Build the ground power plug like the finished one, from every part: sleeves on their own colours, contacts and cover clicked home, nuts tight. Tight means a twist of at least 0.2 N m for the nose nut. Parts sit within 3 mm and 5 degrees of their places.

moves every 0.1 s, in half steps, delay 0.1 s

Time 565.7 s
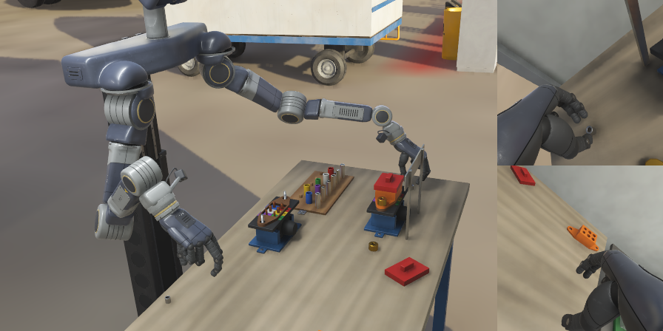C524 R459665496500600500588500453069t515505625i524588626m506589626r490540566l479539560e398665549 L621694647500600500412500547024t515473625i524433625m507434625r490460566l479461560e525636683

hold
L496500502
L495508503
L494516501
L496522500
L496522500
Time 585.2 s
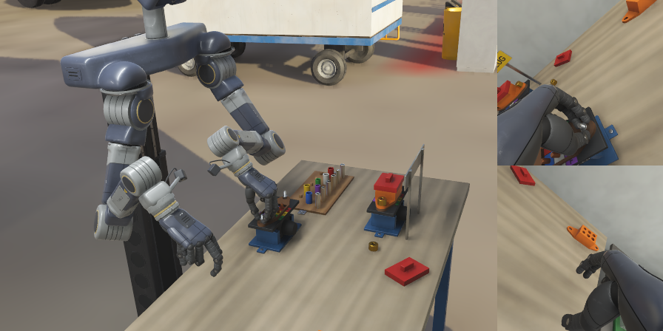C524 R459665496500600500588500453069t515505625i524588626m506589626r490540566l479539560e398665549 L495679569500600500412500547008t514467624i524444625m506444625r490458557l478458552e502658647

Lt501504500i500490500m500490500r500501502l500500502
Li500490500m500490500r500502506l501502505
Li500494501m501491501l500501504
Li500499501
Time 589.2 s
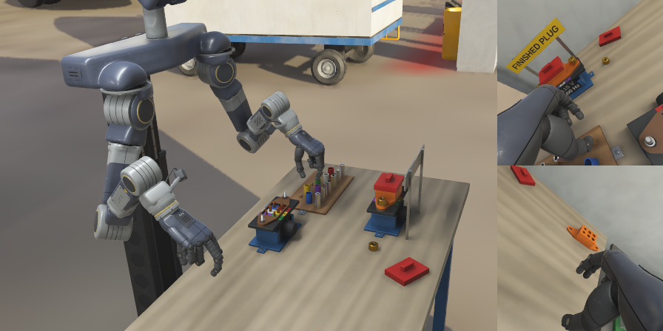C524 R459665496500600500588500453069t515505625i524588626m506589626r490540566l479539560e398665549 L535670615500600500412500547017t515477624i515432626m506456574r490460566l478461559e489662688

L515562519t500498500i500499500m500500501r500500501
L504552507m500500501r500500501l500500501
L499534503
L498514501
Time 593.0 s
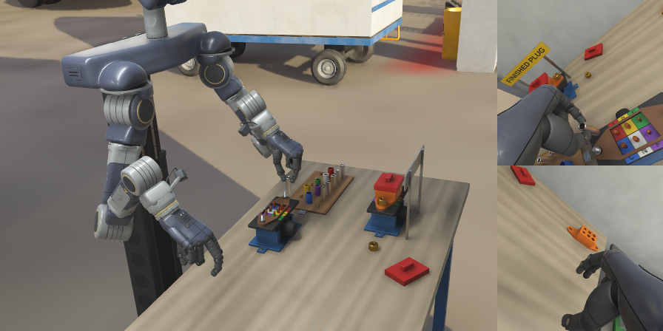C524 R460665496500600500588500453069t515505625i524588626m506589626r490540566l479539560e398664549 L514662594500600500411500546004t515467624i516441625m507455564r490458556l478459551e504659665

L485524490
L495520498
L499510503
hold
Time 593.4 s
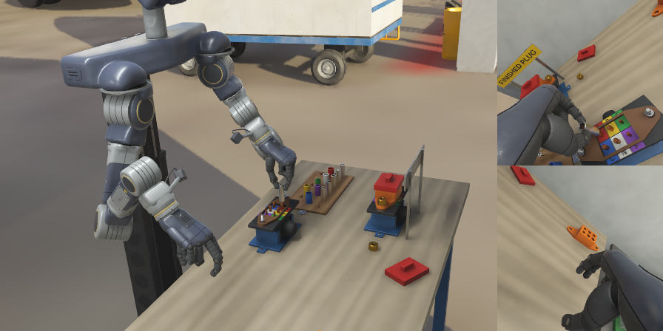C524 R459665496500600500588500453069t515505625i524588626m506589626r490540566l479539560e398664549 L511666590500600500411500546004t515467624i516441625m507455563r490457556l478458551e502660663

hold
L497500504
L497504504
L497504504
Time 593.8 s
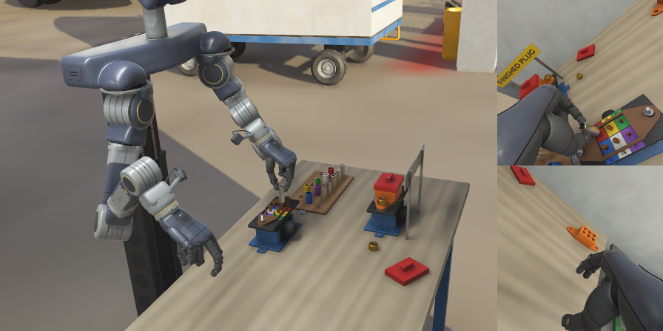C524 R459665496500600500588500453069t515505625i524588626m506589626r490540566l479539560e398664549 L510666590500600500411500547004t515467624i516441625m507455563r490457556l478458551e501661664

L499506503
L499508503
L499510503
L499506503
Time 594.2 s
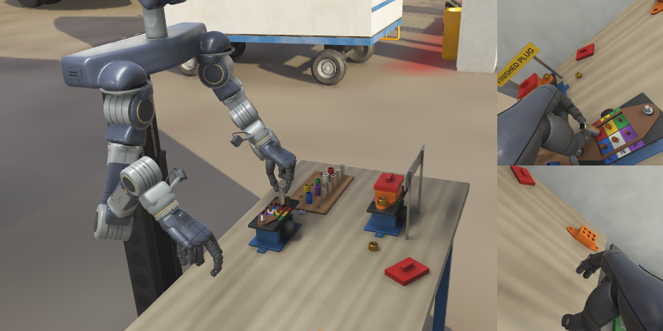C524 R459665496500600500588500453069t515505625i524588626m506589626r490540566l479539560e398664549 L510668590500600500412500547004t515467624i516441625m507455563r490457556l478458551e500662665

L499502503
hold
hold
L499508503t501491498i501508498
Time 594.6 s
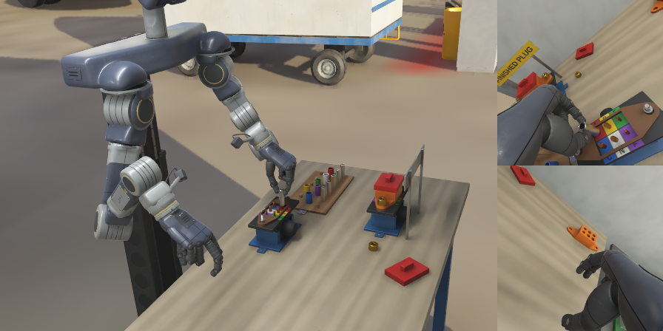C524 R459665496500600500588500453069t515505625i524588626m506589626r490540566l479539560e398664549 L510669590500600500412500547004t515467624i516441625m507455563r490457556l478458551e499662666

L498516501t500497499i500503499
L499512503t500501500i500499500
L499506503t500502500i500498500
L499500503t500503500i500497500
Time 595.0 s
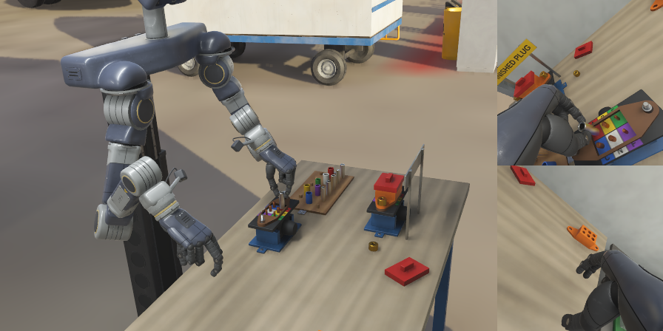C524 R459665496500600500588500453069t515505625i524588626m506589626r490540566l479539560e398664549 L510671590500600500412500547006t515468624i516440626m507455563r490457556l478458551e497663667

L499494503t500504500i500496500
L499480503t500507500i499492500m500501505r500502504l501502503
L500468500t500505500m500501504r500501503l500501503
L509472495m500501508r500502506l500501504
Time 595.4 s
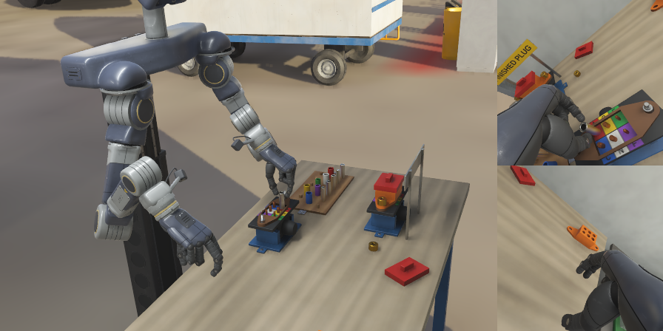C524 R459665496500600500588500453069t515505625i524588626m506589626r490540566l479539560e398664549 L510670590500600500412500547013t515473624i515435626m507456564r490457557l478458552e498663666

L519486489r500501504l500501502e529484486
L520500491m500499504r500500504l500500502
L515508494m500500502r500500502l500500502
L508514498m499500502r500500502
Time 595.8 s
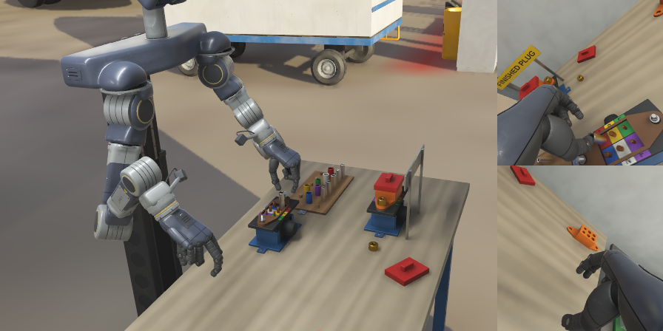C524 R459665496500600500588500453069t515505625i524588626m506589626r490540566l479539560e398665549 L513666588500600500412500547017t515476624i515430626m507457571r490459562l478460556e503660663

L500520500r500500502l500500502
L496528502m500500502r500500502l501500501
L499536503l501500501
L503536501r500501501
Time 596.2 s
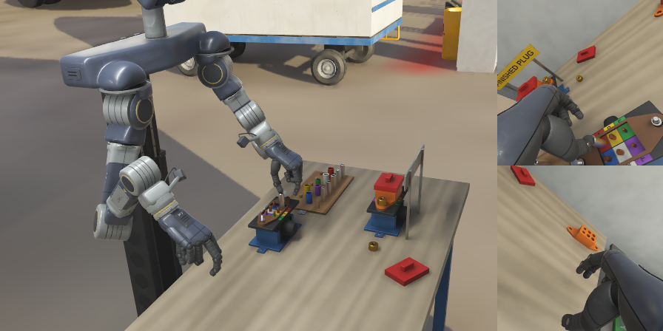C524 R459665496500600500588500453069t515505625i524588626m506589626r490540566l479539560e398664549 L514668587500600499412500547017t515475624i515430626m506457573r490459565l478460558e502660664

Ll500501501
Lt499502502
Lt500503503
L503530501
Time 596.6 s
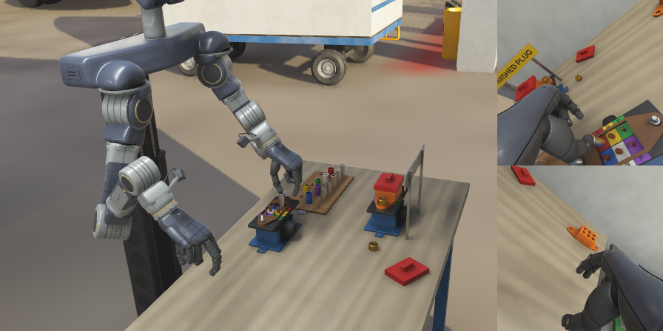C524 R459665496500600500588500453069t515505625i524588626m506589626r490540566l479539560e398664549 L514668587499600499412499547016t515475623i515430626m507457574r490460566l478461559e502660665

L504508503
L505482504
L508450514t500504501
L513430532498502496500t500500499e536474492
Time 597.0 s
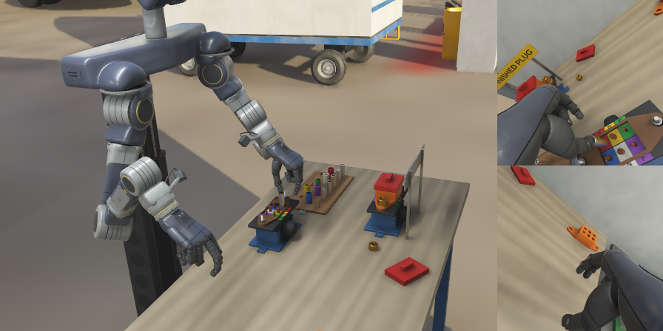C524 R460665496500600500588500453069t515505625i524588626m506589626r490540566l479539560e398665549 L515667587498600501412498547018t515477626i515430626m507457574r490460566l478461559e504660663

L522452561499506498500t500499499e514490534
L534484584500508500500e473514572
L542508593500508500500e438528586
L545518596500508500500e417530582
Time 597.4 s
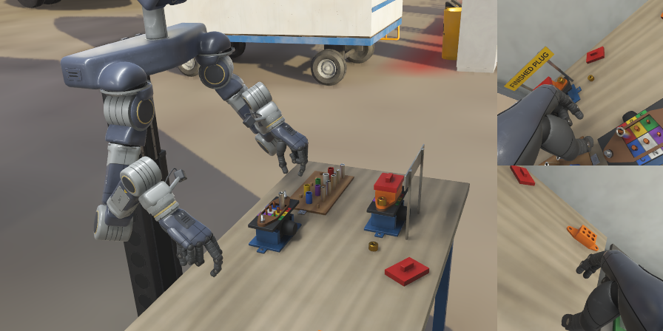C524 R459665496500600500588500453069t515505625i524588626m506589626r490540566l479539560e398665549 L520657599499600500413499550018t515477625i515430626m507457574r490460566l478461559e505659669

L544520594500508500500e406530565
L544520594502508499500e404526541
L544520594502508499500e412520523
L545520596502506499500e427514512
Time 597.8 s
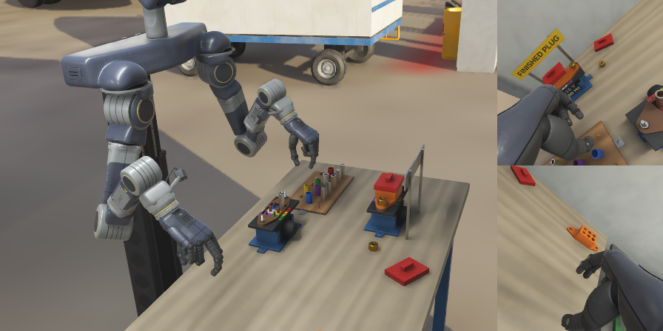C524 R459665496500600500588500453069t515505625i524588626m506589626r490540566l479539560e398664549 L530661620499600500417499555018t515477625i515430626m507457574r490460566l478461559e485665683

L545522596502506499500e447508508
L545522596500508500500e466502512
L545522596500508500500e481496519
L544520597502508499500e493494524
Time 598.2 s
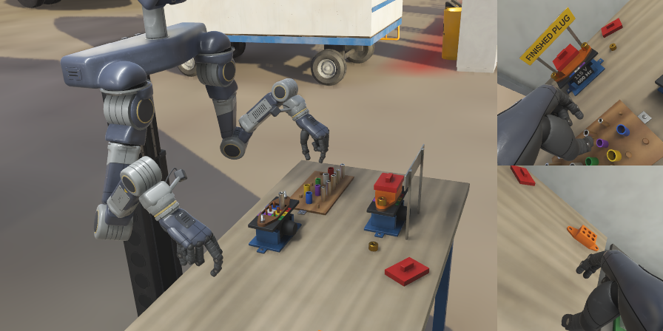C524 R459665496500600500588500453069t515505625i524588626m506589626r490540566l479539560e398664549 L541666640499600500420500560018t515477625i515430626m507457574r490460566l478461559e473667686

L543520595502508499500e502496517
L543520592500508500500e509494516
L542526589500506500500e511494512
L539534584502506499500e509494513
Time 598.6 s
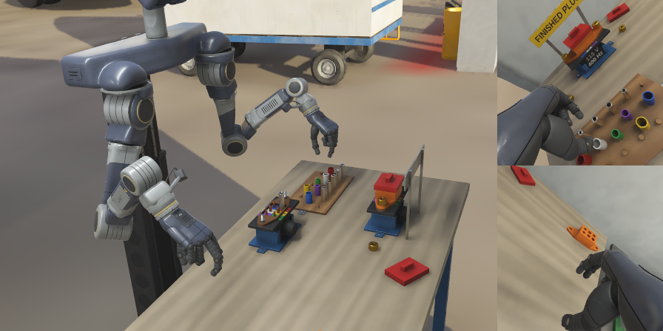C524 R459665496500600500588500453069t515505625i524588626m506589626r490540566l479539560e398664549 L551671661499600500424500565018t515477625i515430626m507457574r490460566l478461559e473665690

L527550563502506499500e502502499
L518560542e495510478
L509556520
L501544506
